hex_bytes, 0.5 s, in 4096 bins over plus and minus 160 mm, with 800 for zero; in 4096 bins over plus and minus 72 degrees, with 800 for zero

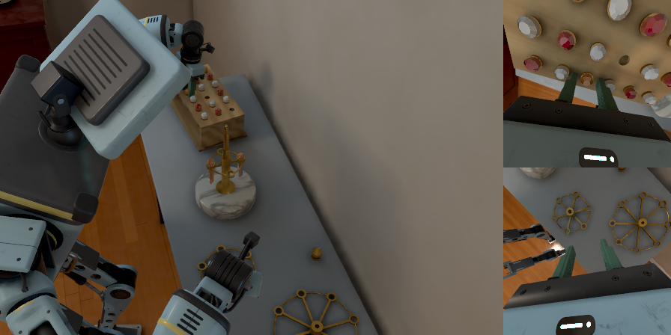R 15 998 560, 10 90 42, 97 0 -24, 46. L -166 1100 1345, -11 99 -7, 55 0 -84, 36. Base. Camera 1220, 3 74 67, 100 -5 0

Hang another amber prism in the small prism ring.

8008008008008008009447F58037A2800800800FFF800800800
